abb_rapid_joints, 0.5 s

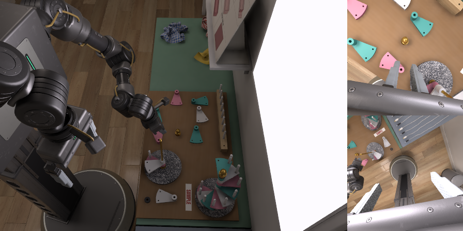R joints 154 14 -125 127 -40 41 -158, 368 -118 575, 0 0 -100, 0 -100 0, 110. L joints 17 33 -66 113 61 -99 45, 409 272 119, 28 22 -93, 64 -77 1, 24. Torso joints 922. Base. Camera 651 -323 1140, -17 54 -82, 96 29 -1
T_ROB_R: MoveAbsJ [154.4,14.1,-124.8,127.1,-39.6,41.2,-157.7], vmax, fine, tool0;
T_ROB_R: g_MoveTo 110.0;
T_ROB_L: MoveAbsJ [16.8,33.4,-66.4,113.4,60.8,-99.4,45.0], vmax, fine, tool0;
T_ROB_L: g_MoveTo 24.4;
Set_torso [921.7];
Set_base [0.0,0.0,0.0];

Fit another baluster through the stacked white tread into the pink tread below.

T_ROB_R: MoveAbsJ [154.5,14.2,-124.9,127.2,-39.6,41.1,-157.8], vmax, fine, tool0;
T_ROB_L: MoveAbsJ [13.4,17.1,-26.8,94.8,64.3,-93.9,2.6], vmax, fine, tool0;
Set_base [-0.2,0.0,0.0];
